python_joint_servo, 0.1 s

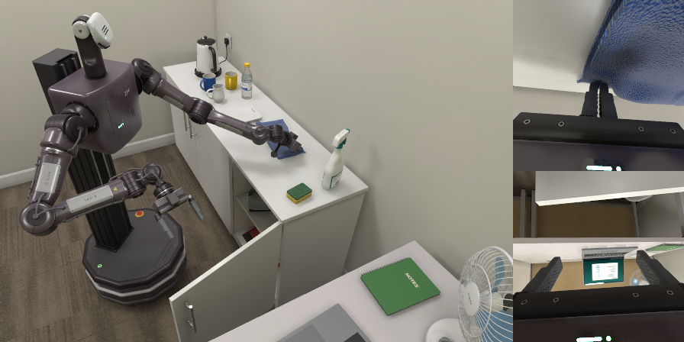R joints 13 60 -38 131 11 -86 72, 508 -291 876, 71 -41 -57, 50 87 0, 110. L joints 50 14 -25 34 26 -54 40, 752 441 754, 44 60 -67, -80 60 1, 3. Torso joints 626. Camera 952 -1010 1802, -21 74 -64, 96 29 2
right.servo_j([0.233, 1.045, -0.658, 2.287, 0.188, -1.508, 1.259])
right.gripper.move(0.110)
left.servo_j([0.881, 0.241, -0.428, 0.591, 0.460, -0.937, 0.700])
left.gripper.move(0.003)
torso.move(0.626)

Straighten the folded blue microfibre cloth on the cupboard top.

left.servo_j([0.884, 0.241, -0.430, 0.597, 0.462, -0.945, 0.696])
left.gripper.move(0.002)
